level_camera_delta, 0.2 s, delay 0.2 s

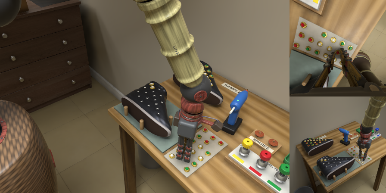R 136 670 527, 0 100 0, -39 0 -92, 19. Camera 694, 0 63 78, 100 0 0

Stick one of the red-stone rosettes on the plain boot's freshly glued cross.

R499481502500500499495
